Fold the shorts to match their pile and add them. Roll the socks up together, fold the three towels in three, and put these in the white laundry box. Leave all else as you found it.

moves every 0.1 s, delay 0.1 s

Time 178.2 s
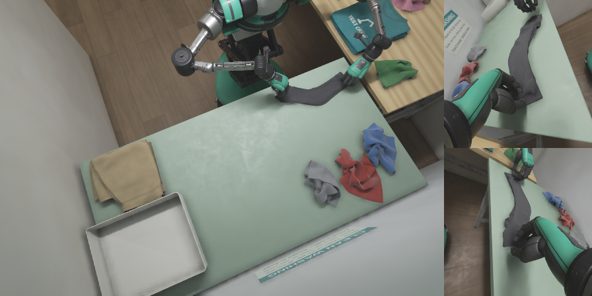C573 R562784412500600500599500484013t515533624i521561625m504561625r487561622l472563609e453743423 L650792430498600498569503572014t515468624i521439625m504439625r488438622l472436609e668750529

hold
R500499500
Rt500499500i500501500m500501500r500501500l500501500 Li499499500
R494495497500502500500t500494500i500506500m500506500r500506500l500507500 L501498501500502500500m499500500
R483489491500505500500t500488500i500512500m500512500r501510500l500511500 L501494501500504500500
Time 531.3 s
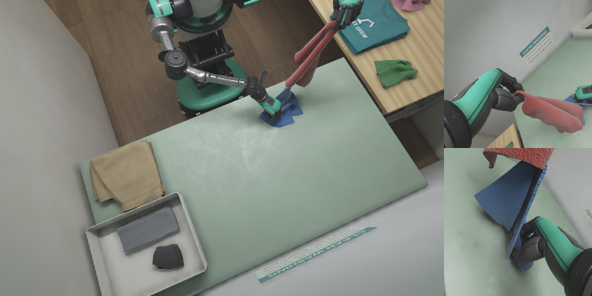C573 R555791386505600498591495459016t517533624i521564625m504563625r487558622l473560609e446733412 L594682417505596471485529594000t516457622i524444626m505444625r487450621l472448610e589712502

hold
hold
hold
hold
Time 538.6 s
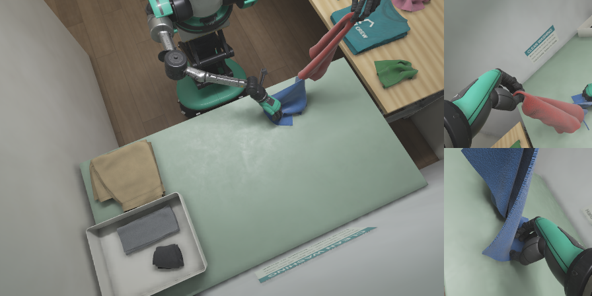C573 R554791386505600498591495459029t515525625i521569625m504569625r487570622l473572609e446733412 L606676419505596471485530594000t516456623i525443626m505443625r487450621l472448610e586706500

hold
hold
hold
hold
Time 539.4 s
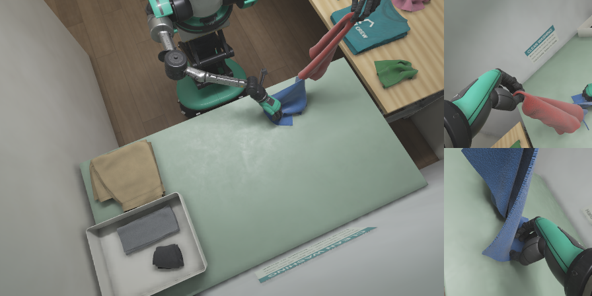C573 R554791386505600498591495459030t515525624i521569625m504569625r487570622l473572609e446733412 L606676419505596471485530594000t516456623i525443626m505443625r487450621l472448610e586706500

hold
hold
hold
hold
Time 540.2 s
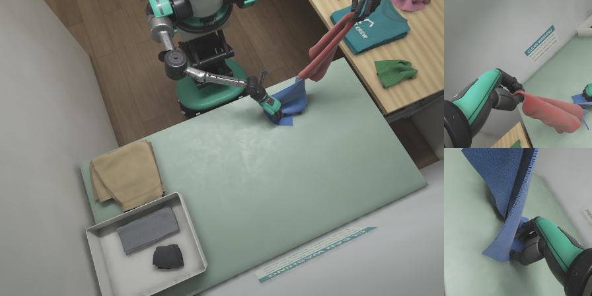C573 R554791386505600498591495459030t515525624i521569625m504569625r487570622l473572609e446733412 L607676419505596471485529594000t516456623i525443626m505443625r487450621l472448610e586706500

L514498504
Rt500498500 L514498503
L514498503i495520491
L514498503
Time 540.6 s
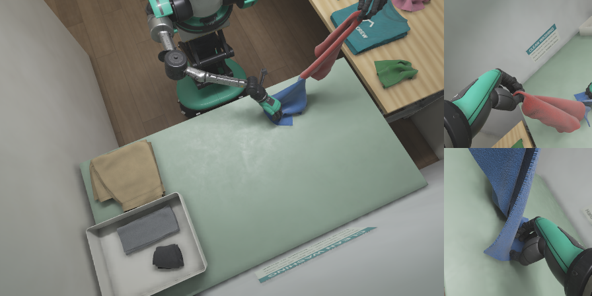C573 R554791386505600498591495459030t515525624i521569625m504569625r487570622l473572609e446733412 L612675421505596471485529594000t516456623i525443626m505443625r487450621l472448610e585704500

L514497504
L514497504
L514497504
L514498503
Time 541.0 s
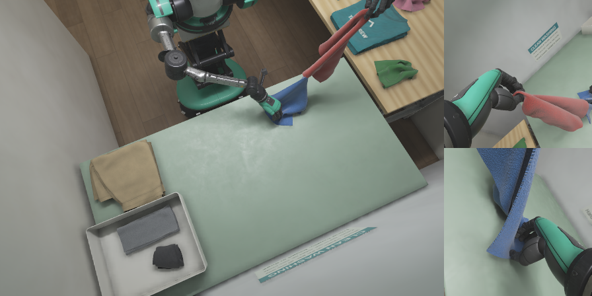C573 R555791386505600498591495459029t516525624i521569625m504569625r487570622l473572609e446733412 L618675422505596471485530594000t516456623i525443626m505444625r487450621l472448610e583702499

L513498503
Rt498497501 L508498502
Rt499500500
Rt500501500
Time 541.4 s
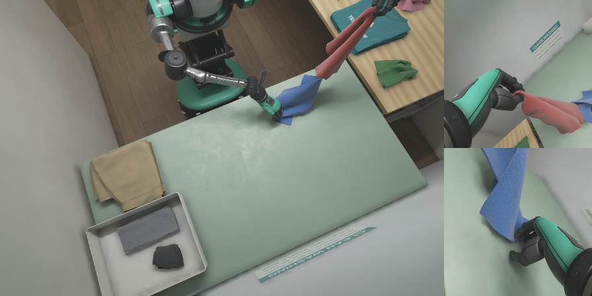C573 R554792386505600498591495459032t515523624i521570625m504569625r487570622l473572609e446733412 L623674423504596471485530594000t516456623i525443626m504444625r487450621l472448610e580698498

L500500501
Rt500501500i500499500
hold
L499499500
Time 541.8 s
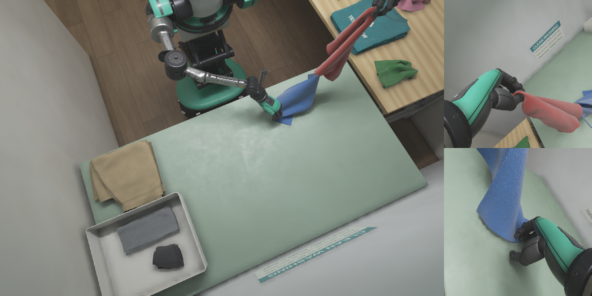C573 R554792386505600498591495459031t515523624i521570625m504569625r487570622l473572609e446733412 L623674423505596471485530594000t516456623i525443626m504444625r487450621l472448610e581698498

hold
hold
hold
hold
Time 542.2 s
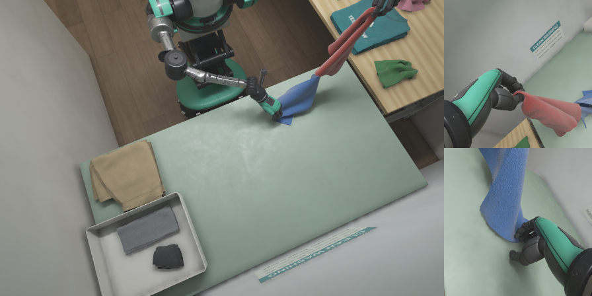C573 R554792386505600498591495459030t515524624i521569626m504569625r487570622l473572609e446733412 L623674423505596471485530594000t516456623i525443626m504444625r487450621l472448610e581698498

hold
hold
hold
hold
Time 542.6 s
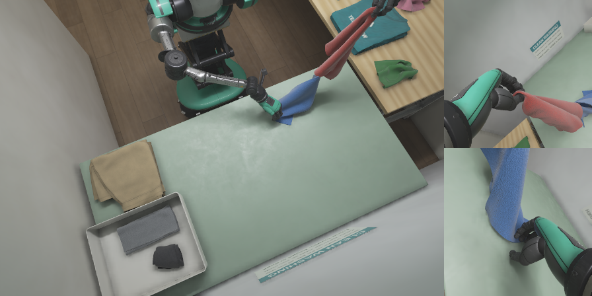C573 R554792386505600498591495459030t515524624i521569625m504569625r487570622l473572609e446733412 L623674423505596471485530594000t516456623i525443626m504444625r487450621l472448610e581698498

hold
hold
hold
hold
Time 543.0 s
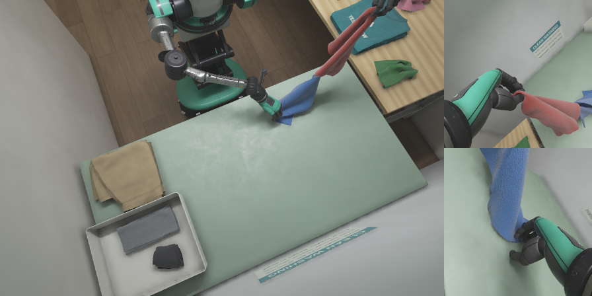C573 R555792386505600498591495459030t515524624i521569625m504569625r487570622l473572609e446733412 L623674423505596471485530594000t516456623i525443626m504444625r487450621l472448610e581698498

hold
hold
hold
hold
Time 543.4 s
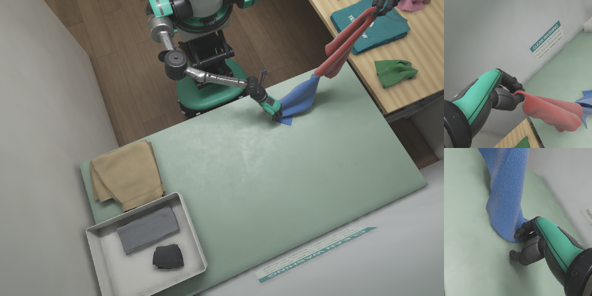C573 R555792386505600498591495459030t515524624i521569625m504569625r487570622l473572609e446733412 L623674423505596471485530594000t516456623i525443626m504444625r487450621l472448610e581698498

Ri500500499
hold
hold
hold
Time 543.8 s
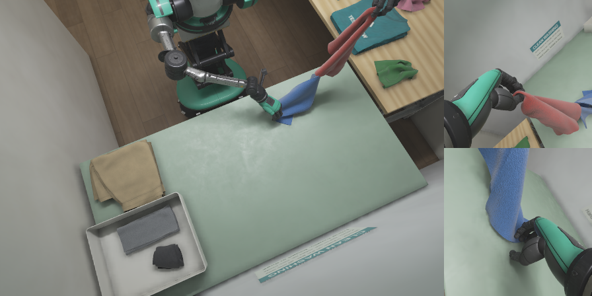C573 R555792386505600498591495459030t515524624i521569625m504569625r487570622l473572609e446733412 L623674423505596471485530594000t516456623i525443626m504444625r487450621l472448610e581698498

hold
Ri500500501
hold
hold
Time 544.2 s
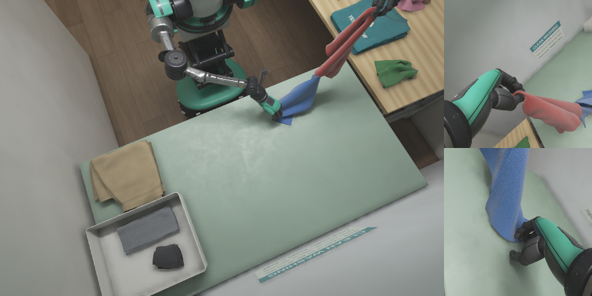C573 R555792386505600498591495459030t515524624i521570625m504569625r487570622l473572609e446733412 L623674423505596471485530594000t516456623i525443626m504444625r487450621l472448610e581698498

hold
hold
Ri500499500
hold
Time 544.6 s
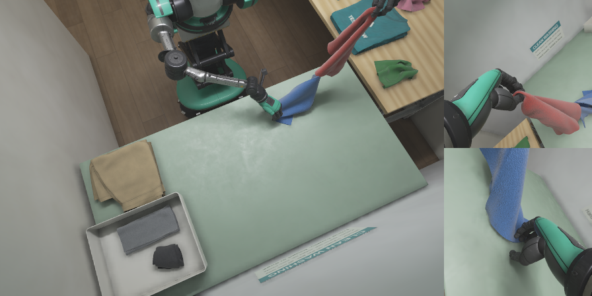C573 R555792386505600498591495459030t515524624i521570626m504569625r487570622l473572609e446733412 L623674423505596471485530594000t516456623i525443626m504444625r487450621l472448610e581698498

hold
hold
hold
hold
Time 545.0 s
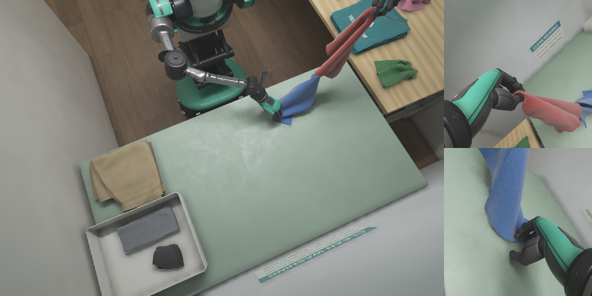C573 R555792386505600498591495459030t515524624i521569626m504569625r487570622l473572609e446733412 L623674423505596471485530594000t516456623i525443626m504444625r487450621l472448610e581698498

hold
hold
hold
hold
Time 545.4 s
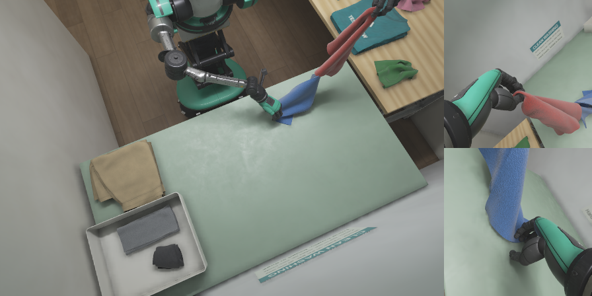C573 R555792386505600498591495459030t515524624i521569626m504569625r487570622l473572609e446733412 L623674423505596471485530594000t516456623i525443626m504444625r487450621l472448610e581698498

hold
hold
hold
Ri499500499
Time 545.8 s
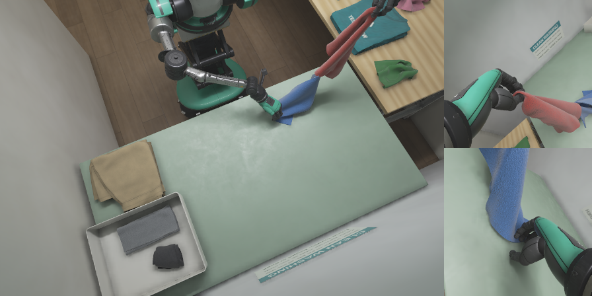C573 R555792386505600498591495459030t515524624i521569626m504569625r487570622l473572609e446733412 L623674423505596471485530594000t516456623i525443626m504444625r487450621l472448610e581698498

hold
Rt500499500i500502499m500502500r500502500l500502500
R498494500t500493500i500508500m500507500r500507500l500507500 L497500500
R497488500t500490500i500513500m500510500r500510500l500509500 L494501498
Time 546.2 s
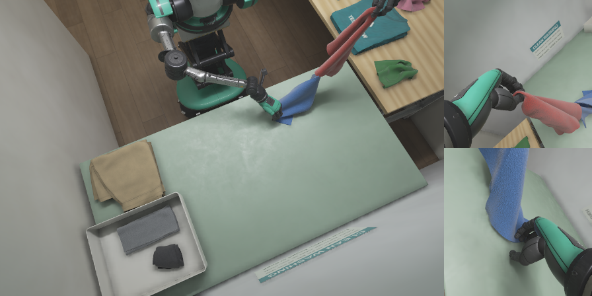C573 R555792386505600498591495459030t515524624i520569625m504569625r487570622l473572609e446733412 L623674423505596471485530594000t516456623i525443626m504444625r487450621l472448610e581698498

R496484500t500492500i500509501l500507500e495489499 L492502497
R495485501t500499500i501500501m500501500r500501500l500501500 L491502497
R495485501504502498500t500496500i501501500m500503500r500503500l500504500 L490502497e505506504
R495486500508504495500t500491500i500507500m500508500r500509500l500509500 L488501496
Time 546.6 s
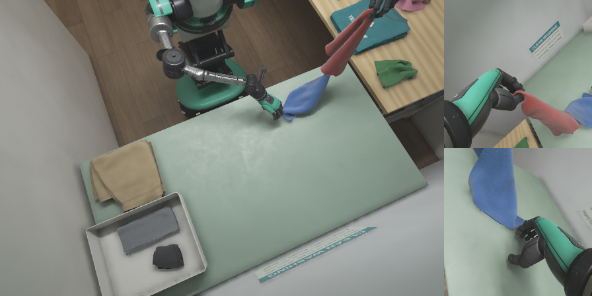C573 R553787386505600497591494459050t515515624i521581625m504579625r487579622l473581609e445730412 L621675422505596471485530594000t516456623i525443626m504444625r487450621l472448610e582701498

R495487500510505494500t500485500i500514500m500514500r500515500l500513498 L486501496
R494488500511506494500t500487500i500512500m500513500r500513500l500510497 L484502495
R494489501511507493500r500507500 L483501495
R494489501511507493500m500503500 L483501494500501501500
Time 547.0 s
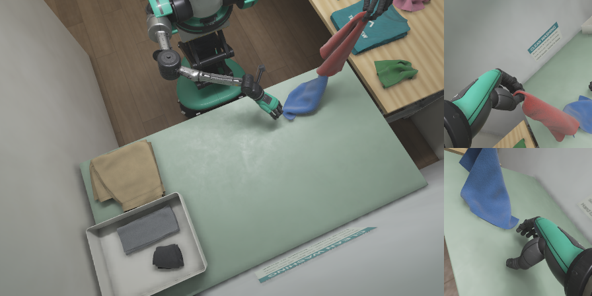C573 R551781387512599510588494452074t515502625i521592626m504591625r487593622l472594608e440730411 L615676420505595471485530594000t516456623i525443626m504444625r487450621l472448610e584704499

R494489502511506493500 L482501495
R495489502511506494500 L482501494
R495489502511506494500 L484501495
R496488501511506493500 L485500495
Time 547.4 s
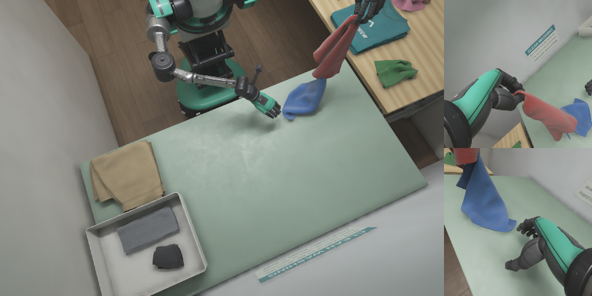C573 R549777388523594523582494443080t515499625i521594625m504594625r487595622l473592608e434732409 L608677417504596471486529594000t516456623i525443626m504444625r487450621l472448610e585706499

R497489502510506492500 L485501496
R499488503510507491500e488501499 L485501495500501500500
R502488504510507490500e489500499 L486501495500502500500
R505487505510508489500 L487501496
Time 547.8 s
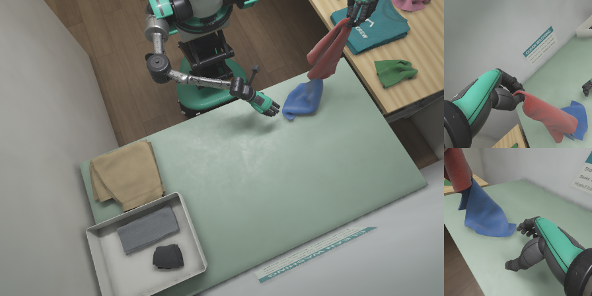C573 R549772389536587534576494435080t515499625i521594625m504594625r487595622l473592608e429733408 L602677415504596471486529595000t516456623i525443626m504444625r487450621l472448610e586707498

R507489507509508490500 L487502496500501500500
R510487507509507490500 L487500496500501500500
R512488509509507490500 L487500496500502500500
R513488509510507489500 L488501496500502500500e500499500
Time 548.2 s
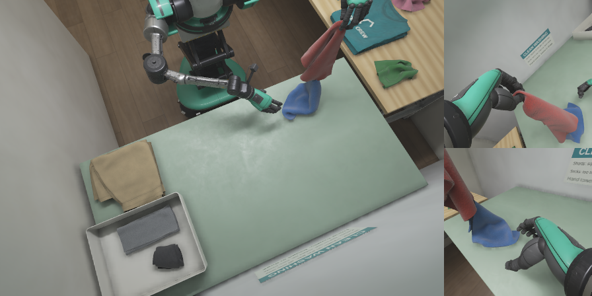C573 R552766391552576540567493426080t515499625i521594625m504594625r487595622l473592608e427733408 L597678413504596471488530595000t516456623i525443626m504444625r487450621l472448610e586708497

R515488510510507489500 L488501496
R516488509509508490500 L489501497500501500500
R511492507506506493500 L492501498
hold
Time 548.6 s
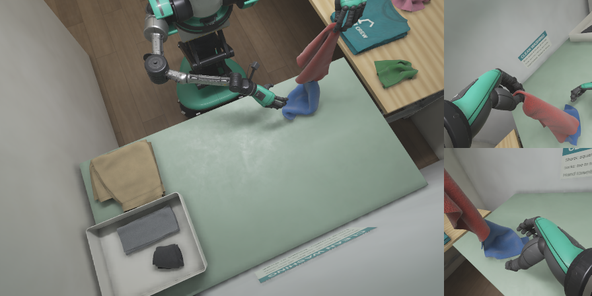C573 R559761395566561543558494419080t515499625i521594625m504594625r487595622l473592608e428734408 L592679411503596471490530595000t516456623i525443626m504444625r487450621l472448610e586708497

R500499501501500499500
hold
hold
L500499500
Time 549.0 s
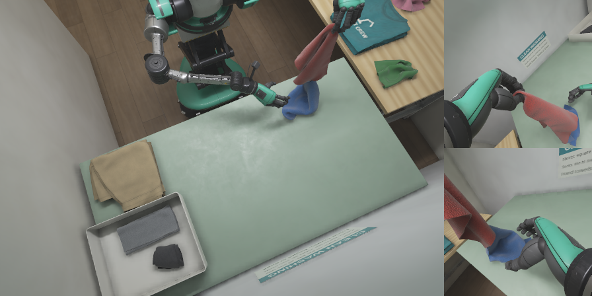C573 R560760396569558544556495418080t515499625i521594625m504594625r487595622l473592608e428734408 L591679411503596471490529595000t516456623i525443626m504444625r487450621l472448610e585708497

hold
hold
hold
hold
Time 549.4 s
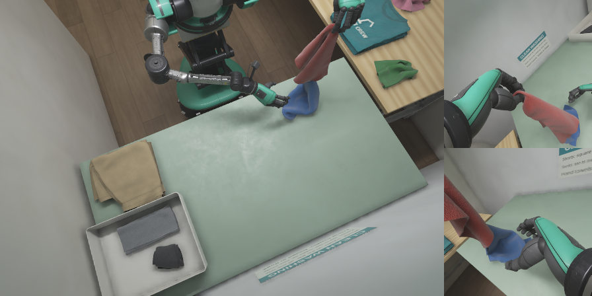C573 R560760396569558544556495418080t515499625i521594625m504594625r487595622l473592608e428734408 L591679411503596471490529595000t516456623i525443626m504444625r487450621l472448610e585708497

hold
hold
hold
hold
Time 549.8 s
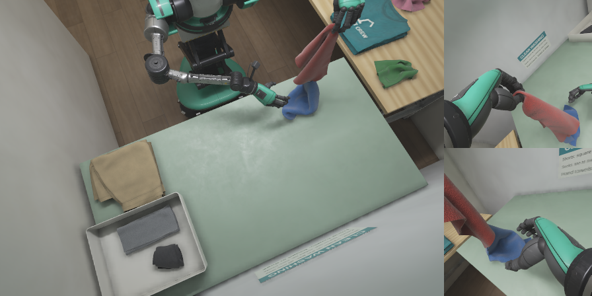C573 R560760396569558544556495418080t515499625i521594625m504594625r487595622l473592608e428734408 L591679411503596471490529595000t516456623i525443626m504444625r487450621l472448610e585708497

hold
hold
hold
hold
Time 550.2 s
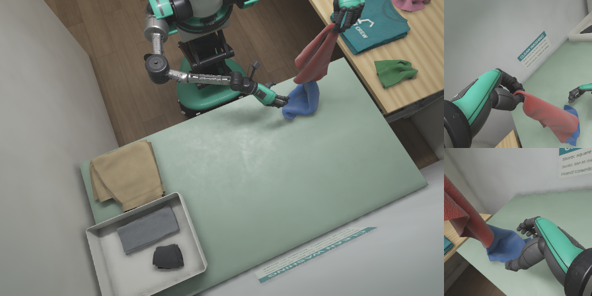C573 R560760396569558544556495418080t515499625i521594625m504594625r487595622l473592608e428734408 L591679411503596471490529595000t516456623i525443626m504444625r487450621l472448610e585708497

hold
hold
hold
R507504501501502499500t500497500i500504500m500503500r500503500l499506498
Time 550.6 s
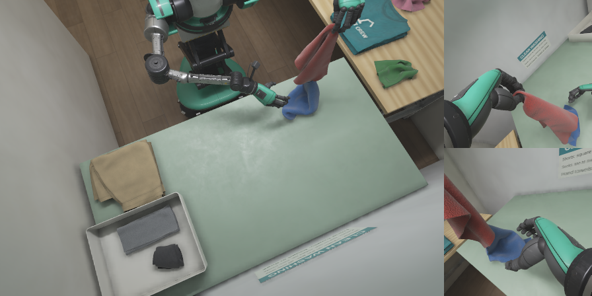C573 R560760396569558544556495418080t515499625i521594625m504594625r487595622l473592608e428734408 L591679411503596471490529595000t516456623i525443626m504444625r487450621l472448610e585708497

R514509501503504497500t500492499i500508500m500509500r500509500l499509496
R518513503503505496500t500490499i500508500m500511500r500511500l500508496
R518511502503505495500i500506499l500507496
R518510503503505495500i500504499m500504500l499505497
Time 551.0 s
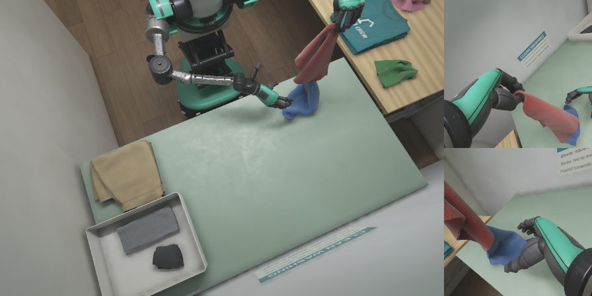C573 R565763396573554542553496415095t515492624i521602625m504602626r487603622l472599605e432737409 L591679411503596471490529595000t516456623i525443626m504444625r487450621l472448610e585708497

R517508503503506496500l499505497
R518507504503506496500
R519506505503505496500e516518506
R519505506502503497500e518511506
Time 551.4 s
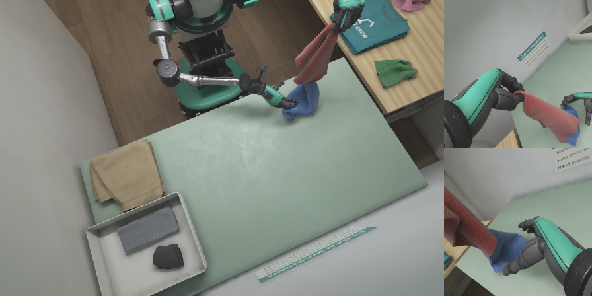C573 R572767398579548539546497411096t515488623i521606624m504606626r487606622l473601604e438745410 L591679411503596471490529595000t516456623i525443626m504444625r487450621l472448610e585708497

R519503506
R519503506
R520502506
R520502506
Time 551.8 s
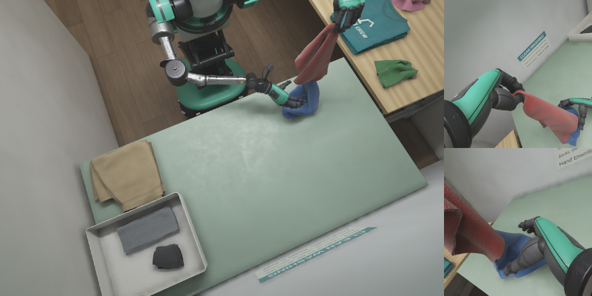C573 R580769400581545538544497410096t515488623i521606624m504606626r487606622l473601604e446748413 L591679411503596471490529595000t516456623i525443626m504444625r487450621l472448610e585708497

R520502507
R521501507
R521500508
R521500508e522496511
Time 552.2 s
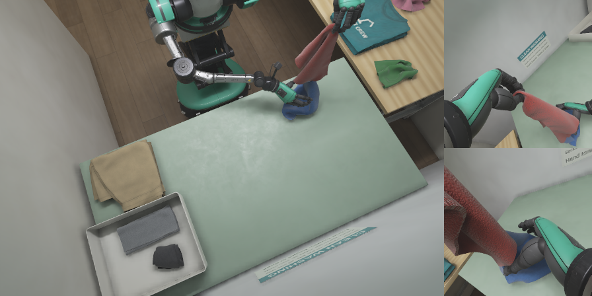C573 R589769403581545538544497410096t515488623i521606624m504606626r487606622l473601604e454749417 L591679411503596471490529595000t516456623i525443626m504444625r487450621l472448610e585708497

R520501507
R513500505
hold
R500499500
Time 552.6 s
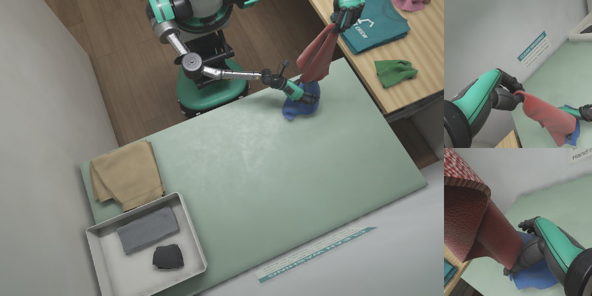C573 R597770406581545538544497410096t515488623i521606624m504606626r487606622l473601604e462747421 L591679411503596471490529595000t516456623i525443626m504444625r487450621l472448610e585708497

hold
hold
hold
hold
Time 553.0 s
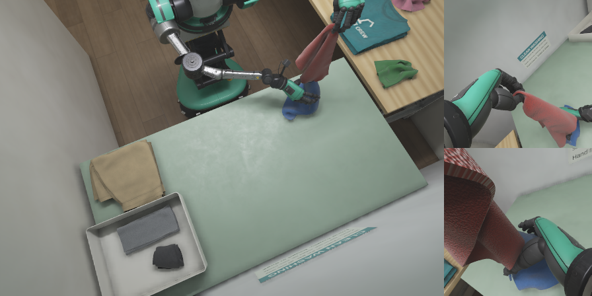C573 R597770406581545538543497410096t515488623i521606624m504606626r487606622l473601604e462747421 L591679411503596471490529595000t516456623i525443626m504444625r487450621l472448610e585708497

hold
hold
hold
hold
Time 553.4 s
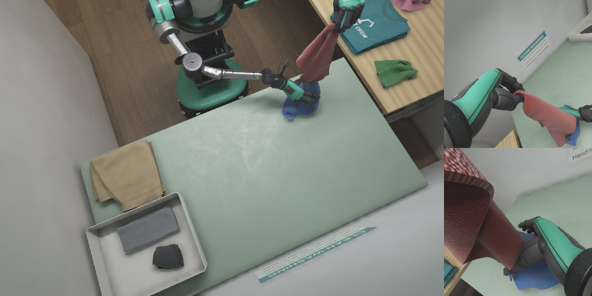C573 R597770406581545538543497410096t515488623i521606624m504606626r487606622l473601604e462747421 L591679411503596471490529595000t516456623i525443626m504444625r487450621l472448610e585708497

hold
hold
hold
hold
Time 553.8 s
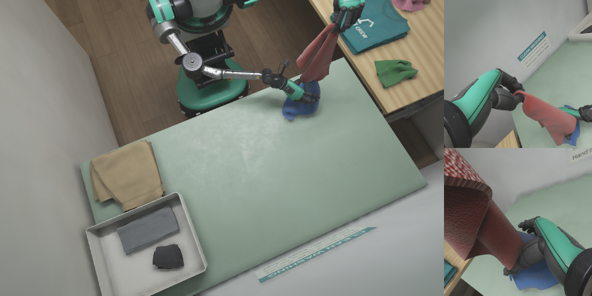C573 R597770406581545538543497410096t515488623i521606624m504606626r487606622l473602604e462747421 L591679411503596471490529595000t516456623i525443626m504444625r487450621l472448610e585708497

hold
hold
hold
Rt500505502r500496500l499500500
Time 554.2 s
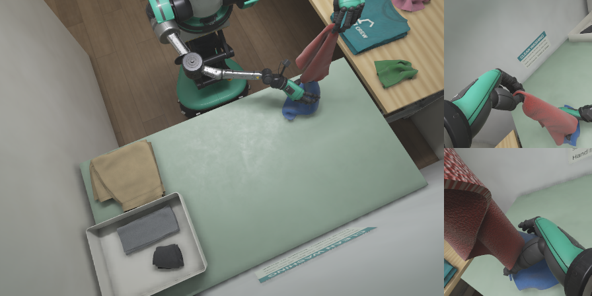C573 R597770406581545538543497410096t515488623i521606624m504606626r487606622l473602604e462747421 L591679411503596471490529595000t516456623i525443626m504444625r487450621l472448610e585708497

Rt500503501i500497501m500497500r500497500
Rt500505501i500495501m500495500r500497500l500498501
Rr500497500
Ri500498500m500501500r500497500
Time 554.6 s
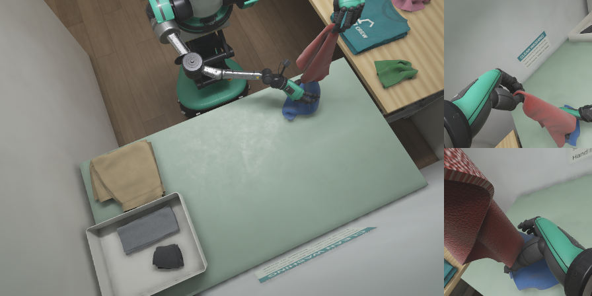C573 R597770406581545538543497410096t515492624i521603625m504604626r487603622l472599605e462747421 L591679411503596471490529595000t516456623i525443626m504444625r487450621l472448610e585708497

Rt501512502i499493501m500498500r500494500l500499501
R500500501t501526502i499486502m500493500
Rt502538499i499480502m500488500
Rt501531497i500484501m500490500r500497500l500498501
